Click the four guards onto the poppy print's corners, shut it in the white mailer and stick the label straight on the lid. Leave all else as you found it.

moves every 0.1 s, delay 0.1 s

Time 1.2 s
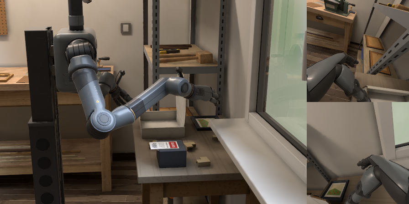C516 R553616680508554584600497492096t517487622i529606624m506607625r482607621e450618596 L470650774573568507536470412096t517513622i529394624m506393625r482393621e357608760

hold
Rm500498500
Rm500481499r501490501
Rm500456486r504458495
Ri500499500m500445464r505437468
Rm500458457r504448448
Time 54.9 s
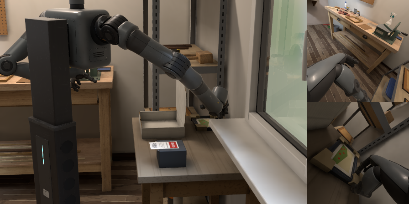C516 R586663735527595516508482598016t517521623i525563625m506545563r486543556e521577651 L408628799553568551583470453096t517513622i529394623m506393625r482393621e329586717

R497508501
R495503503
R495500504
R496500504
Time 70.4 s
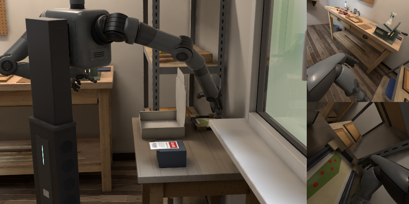C516 R582662762531595501497500600096t517483620i529610622m506611623r482611619e531562678 L408628799553568551583470453096t517513622i529394623m506393625r482393621e329586717

R475509488502492501500
R486514493501495501500
R496516499
R499514501
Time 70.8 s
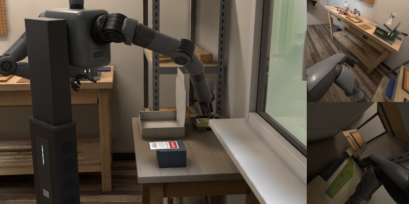C516 R573665758531595506488498599096t517483620i529610622m506611623r482611619e530565672 L408628799553568551583470453096t517513622i529394623m506393625r482393621e329586717

R500510500
hold
hold
R500502500500500500500i500500499
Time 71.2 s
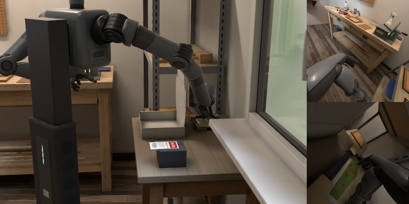C516 R573669758530595506488497599096t517483620i530610621m506611623r482611619e528570673 L408628799553568551583470453096t517513622i529394623m506393625r482393621e329586717

hold
hold
R499503500500500496500t500497498i500502498m500503498r500503498
R499505500501500492500t500490495i501509494m500508494r499508495
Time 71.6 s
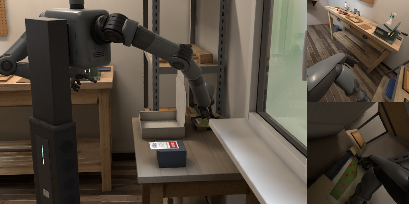C516 R573669758531595507488497599096t517483620i530611620m506611623r482611619e527571672 L408628799553568551583470453096t517513622i529394623m506393625r482393621e329586717

R499506499t500484491i502514490m500513491r499512492
R500506499t500486488i502516488m500511492r499509493
R501504500500500499500t501490489i501510492m500507495r499507494
R500505502t501489489i501509493m500504497
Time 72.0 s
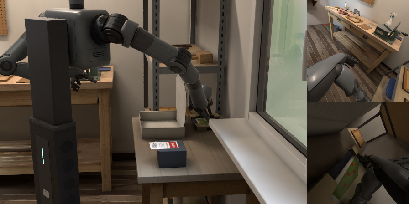C516 R573670757538592506488498599096t517479617i531623611m506624614r480623611e526573670 L408628799553568551583470453096t517513622i529394623m506393625r482393621e329586717

Rt502489489
Rt502489489i501510494
Rt501486488
Rt501484487i501511494
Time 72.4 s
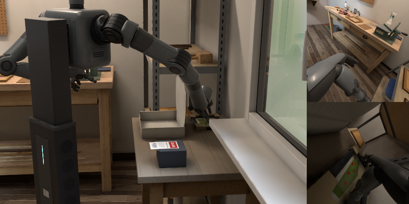C516 R573671758538592508488496599096t517478615i531621611m506626612r480626608e526574669 L408628799553568551583470453096t517513622i529394623m506393625r482393621e329586717

Rt501482486i501511494
Rt501481484i501512493
Rt500479483i501513492
Rt500478482i502514492
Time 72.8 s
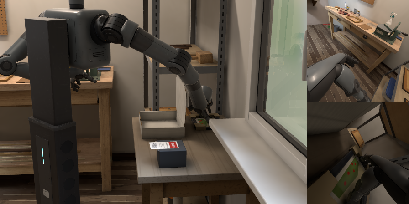C516 R573671759537592509488495599096t518477615i531621612m506626612r480626608e525575669 L408628799553568551583470453096t517513622i529394623m506393625r482393621e329586717

Rt499477481i502515491
Rt499476479i502517490
Rt498475478i502518488
Rt498474477i502519487
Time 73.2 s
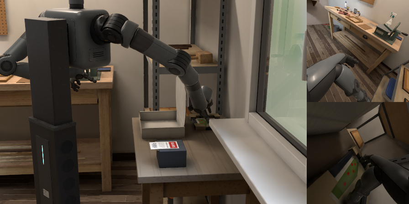C516 R573670759537592510488494599096t519476614i531619615m506626612r480626608e525575669 L408628799553568551583470453096t517513622i529394623m506393625r482393621e329586717

Rt498473476i502521485
Ri503522484
R500498498t498474476i503524482
R500489497i503525480
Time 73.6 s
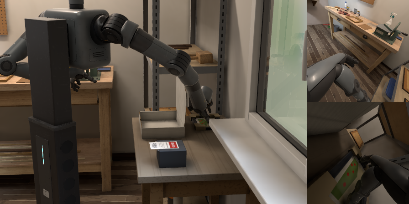C516 R573670759537592510488494599096t518474614i530617616m506626612r480626608e525575668 L408628799553568551583470453096t517513622i529394623m506393625r482393621e329586717

R501476496t498474475i503526479
R500465494i503528477
R500458489t498476476i504530476
R500453485i504532474
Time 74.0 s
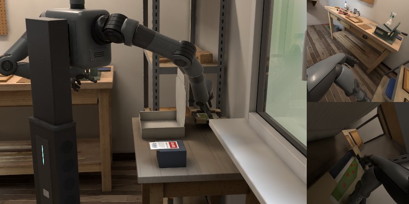C516 R573657756538592508488496599096t518473613i530616615m506626612r480626608e531561663 L408628799553568551583470453096t517513622i529394623m506393625r482393621e329586717

R501451483t497476476i504533473
R501451483i504533472
R501451483i504533471
R501451483
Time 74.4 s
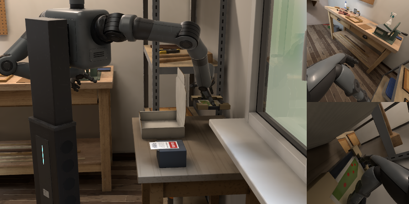C516 R573638749538592508488496599096t517474614i530618615m506626612r480626608e533545656 L408628799553568551583470453096t517513622i529394623m506393625r482393621e329586717

R500454484
R500459486t499474474
R501469489
R501478493
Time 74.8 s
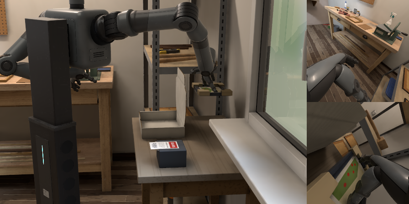C516 R573618742538592508487496599096t517474614i530618615m506626612r480626608e530524648 L408628799553568551583470453096t517513622i529394623m506393625r482393621e329586717

R501488497
Rt499473474
hold
hold
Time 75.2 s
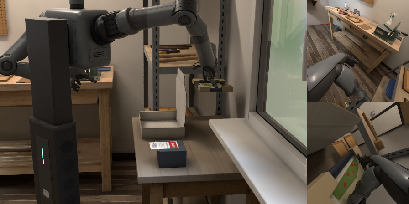C516 R574616741538592508487497599096t517474614i530618615m506626612r480626608e529521648 L408628799553568551583470453096t517513622i529394623m506393625r482393621e329586717

Rt499473473
hold
B499500496
B497500486
B494500474
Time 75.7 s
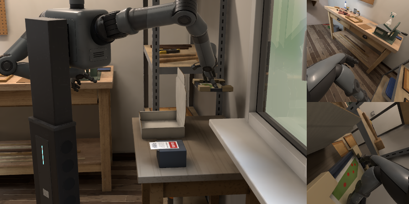C516 R574616739538592507489497599096t517474614i530618615m506626612r480626608e528521646 L409628799553568550583470452096t517513622i529394623m506393625r482393621e329586718

R499498497t499473472 B491500461
R499498496 L500499498 B488501451
B486501443
R499499498t499472472 B485501437
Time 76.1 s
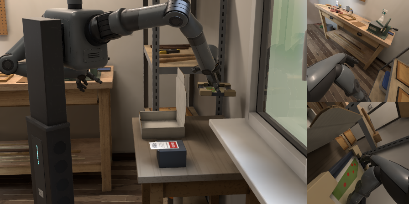C516 R575616711538592502503497600096t518474614i530618615m506626612r480626608e516521626 L420628794560568542575470441096t517513622i529394623m506393625r482393621e329586725

R499498499 B484501431
B482501425
Rt499472471 B481501422
R498499499500501500500 B481502422
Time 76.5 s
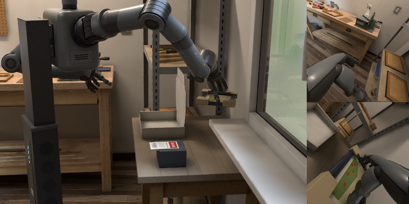C516 R570616675538592495522497598096t518474614i530618615m506626612r480626608e500521606 L434628786567568530563470428096t517513622i529394623m506393625r482393621e331586734

Rt498472471 B482502422
Rt498472471 L500500500 B482502425
Rt498472470 B483501431
Rt498472470 B484501437
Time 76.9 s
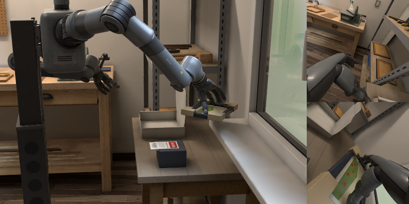C516 R552616627535592485547497588096t518474614i530617615m506626612r480626608e462521577 L450628770572568512542470414096t517513622i529394623m506393625r482393621e338586748

Rt498472470 B486501443
R500499501t498472470 L499500501 B488501451
Rt498472470 B491501462
R501499502t498472469 B493501473
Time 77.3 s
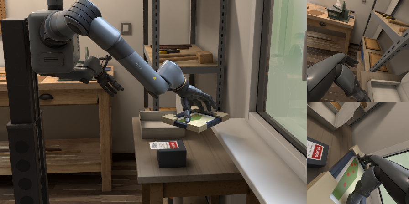C516 R536615603533592480560496580096t518474614i530617615m506626612r480626608e440521567 L456628759573568500528470409096t517513622i529394623m506393625r482393621e342586755

Rt498472469 B496501483
R502500503500499500500t498472469 L500501502
Rt498472469
Rt498472469
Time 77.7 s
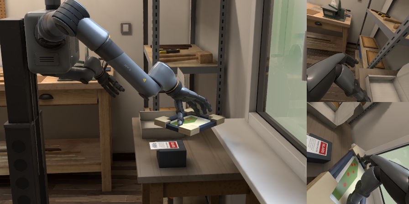C516 R533616599532592479562496579096t517474614i530617615m506626612r480626608e435522565 L457628757573568498525470408096t517513622i529394623m506393625r482393621e343586756

Rt498472469
Rt499471469 L499499500
Rt499471469
Rt499471469
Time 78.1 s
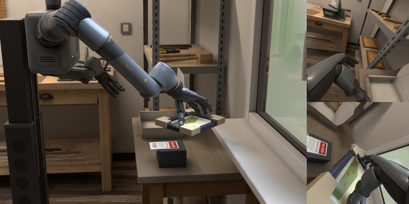C516 R533616599532592479561496579096t518474614i530617615m506626612r480626608e435522565 L457628757573568498526470408096t517513622i529394623m506393625r482393621e343586756

Rt498472469
Rt498472469
Rt498472469
Rt498472469 B500500500
R499500503500499500500t498472469
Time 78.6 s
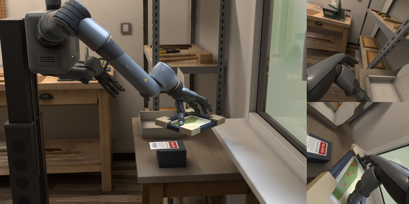C516 R533616599532592479561496579096t517474614i530617615m506626612r480626608e435522565 L457628757573568498526470408096t517513622i529394623m506393625r482393621e343586756

R497502512500497500500t499471469
R494505523500494500500t499471469
R492507534500490500500t499471469
R490509543500488500500t498472469
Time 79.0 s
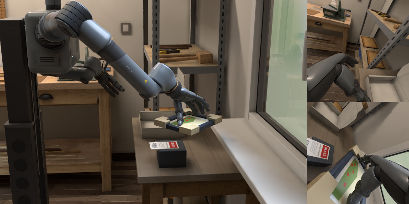C516 R531618608534592482554496584096t518474614i530617615m506626612r480626608e437523566 L457628757573568498526470408096t517513622i529394623m506393625r482393621e343586756

R487511548500486500500t498472469
R485511549500485500500t498472469
R484512549500484501500t498472469
R483512548500483500500t499471469
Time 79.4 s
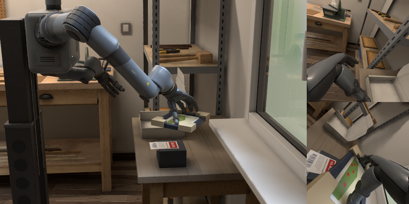C516 R526623630537592490534497594096t517474614i530617615m506626612r480626608e444527569 L457628757573568498526470408096t517513622i529394623m506393625r482393621e343586756

R481513548500483500500t499471469
R481512548500483500500t499472469
R482512548501484500500t498472469
R483513548501486500500t498472469
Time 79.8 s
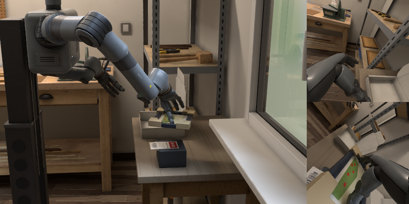C516 R518629652538592500508497600096t518474614i530617615m506626612r480626608e453533575 L457628758573568498526470408096t517513622i529394623m506393625r482393621e343586756

R485513549500488500500t498472469
R487512549500490500500t498472469
R489512550500493500500t498472469
R491512551500495500500t498472469
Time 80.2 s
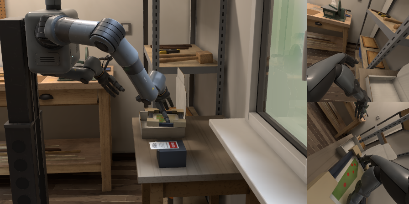C516 R512636674538592506493497600096t518474614i530617615m506626612r480626608e464538586 L457628758573568498526470408096t517513622i529394623m506393625r482393621e343586756

R493511551t498472469
R495511551500499500500t498472469
R496511552t499471469
R496511552t499471469
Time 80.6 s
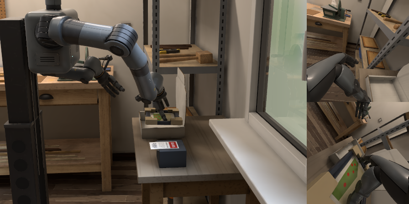C516 R510641697537593506491497600096t517474614i530617615m506626612r480626608e473544603 L457628758573568498526470408096t517513622i529394623m506393625r482393621e343586756

R496511551t499472469
R497511551t498472469
R498511551t498472469
R498512550500499500500t498472469
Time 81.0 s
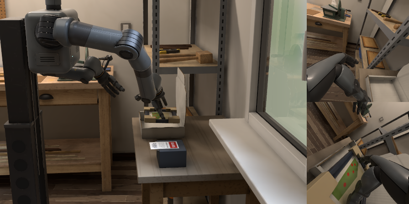C516 R509647720537593506491497600096t518474614i530617615m506626612r480626608e476551624 L457628758573568498526470408096t517513622i529394623m506393625r482393621e343586756

R498511547t498472469
R498509541t498472469
R499506530t499471469
R500504519501499499500t499471469
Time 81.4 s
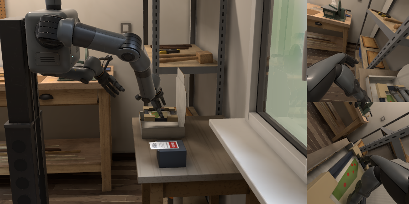C516 R509651737537593506490497599096t517474614i530617615m506626612r480626608e475555639 L457628758573568498526470408096t517513622i529394623m506393625r482393621e343586756

R501501508t499471469
Rt498472469
Rt498472469
Rt498472469
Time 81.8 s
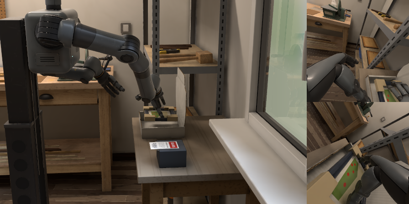C516 R509652741537592507489497599096t518474614i530617615m506626612r480626608e474557644 L457628758573568498526470408096t517513622i529394623m506393625r482393621e343586756

Rt498472469
R500502500t498472469
R501510499t498472469
R502518498t498472469
